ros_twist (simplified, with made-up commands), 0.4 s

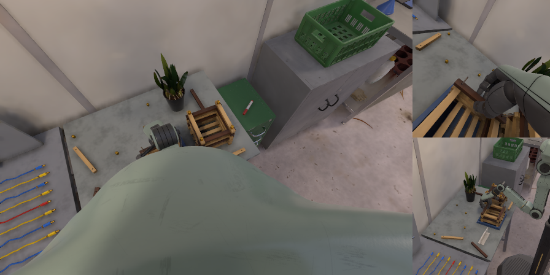R 462 129 122, -5 0 -100, 92 38 -5, 16, tips 21 41 148, 28 78 149, 4 75 147, -14 49 80. Base. Camera 91 -12 878, 43 -8 -90, -19 -98 0

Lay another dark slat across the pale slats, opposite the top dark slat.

twist: {linear: {x: 0.004, y: -0.011, z: 0.132}, angular: {x: 0.00, y: 0.00, z: 0.00}}
gripper: {position: 0.038}
thumb: {thumb_x: -0.002, thumb_y: -0.033, thumb_z: 0.000}
index: {index_x: 0.005, index_y: 0.025, index_z: 0.003}
middle: {middle_x: 0.005, middle_y: 0.026, middle_z: 0.006}
ring: {ring_x: 0.000, ring_y: 0.000, ring_z: 0.000}
cmd_vel: {linear: {x: 0.000, y: 0.000}, angular: {z: 0.000}}
